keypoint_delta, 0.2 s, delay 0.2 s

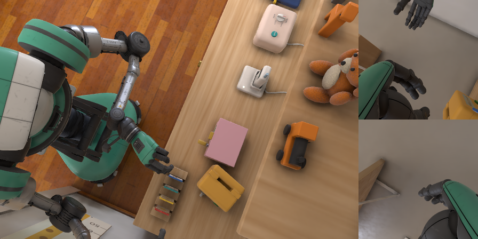R 1 705 -209, 62 -10 78, 78 -3 -62, 96, tips 15 -12 123, 21 106 124, 4 106 125, -13 107 122, -28 104 102. L -42 883 -2, 75 57 -32, -25 71 66, 20, tips 15 -30 124, 24 -65 126, 6 -64 125, -10 -40 66, -22 -39 59. Camera 1089, 0 99 16, 100 0 0

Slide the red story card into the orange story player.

R500500500 L454504445508495511492504489t500500500i500500500m500499500r500500500l501499499
